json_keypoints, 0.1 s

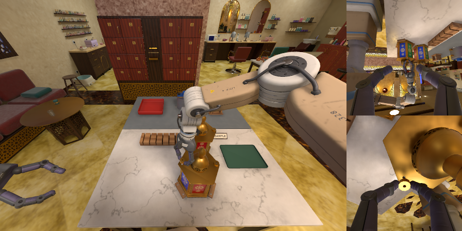R 376 -97 213, -11 9 -99, -84 -54 4, 18, tips 0 -17 146, 0 17 146. L 304 328 320, 9 -82 -57, 99 11 0, 49, tips 0 33 146, 0 -32 147. Base. Camera 101 -11 701, 77 -12 -63, -15 -99 0
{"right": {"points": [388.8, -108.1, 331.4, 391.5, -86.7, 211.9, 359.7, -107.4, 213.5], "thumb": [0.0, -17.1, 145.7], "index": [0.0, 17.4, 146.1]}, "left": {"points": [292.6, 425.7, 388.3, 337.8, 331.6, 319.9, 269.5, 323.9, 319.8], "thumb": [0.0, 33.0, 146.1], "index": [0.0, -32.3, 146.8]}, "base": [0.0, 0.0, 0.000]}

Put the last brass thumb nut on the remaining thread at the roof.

{"right": {"points": [387.8, -109.4, 330.8, 384.7, -91.0, 211.7, 365.2, -103.4, 212.6], "thumb": [0.0, -7.0, 142.0], "index": [0.0, 2.3, 140.6]}, "left": {"points": [292.6, 425.6, 388.3, 338.2, 331.6, 319.8, 269.1, 323.8, 319.8], "thumb": [0.0, 33.4, 145.6], "index": [0.0, -33.4, 146.4]}}
